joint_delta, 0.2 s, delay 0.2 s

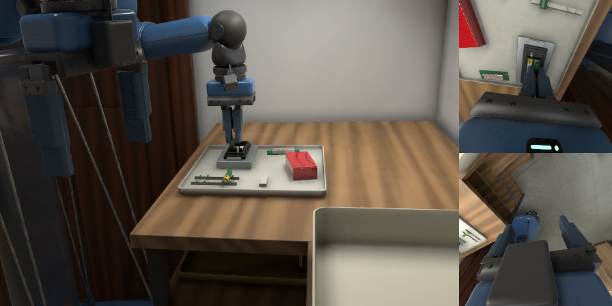R joints 13 24 91 0 -115 -13, 551 -321 209, 0 0 -100, 0 -100 0, 94. L joints -6 -5 101 0 -96 116, 402 180 59, 0 0 -100, -94 -34 0, 9. Torso joints 805. Base. Camera 873 -609 331, -50 81 -32, 86 51 -6

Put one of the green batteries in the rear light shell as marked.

R499502496500501501500 L501502466500531499497 B500500500
